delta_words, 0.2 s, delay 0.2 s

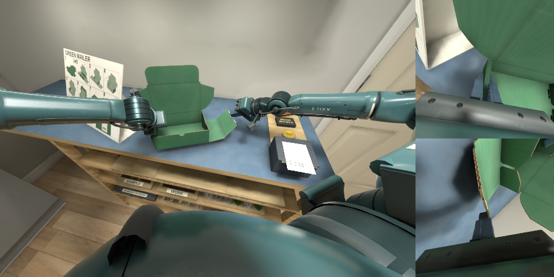R 96 362 498, -65 57 50, -72 -66 -19, 0. L -211 358 416, -18 76 63, 97 2 25, 9. Base. Head -22 46. Camera 430, 0 72 70, 100 0 0

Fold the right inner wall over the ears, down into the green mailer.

R left 39 up 26 near 10 tipnear 1 tipleft 4 open 20 L right 3 down 25 tipright 1 close 3 B500500500 E501500
